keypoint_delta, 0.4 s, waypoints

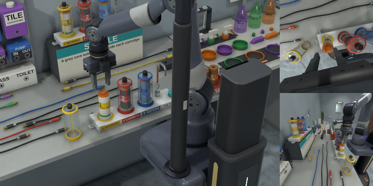R -160 966 1426, 0 100 1, 82 0 57, 44. Base. Camera 1949, -1 58 82, 100 2 0

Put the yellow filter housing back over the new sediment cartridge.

R416501443490500471511499527 B500500500
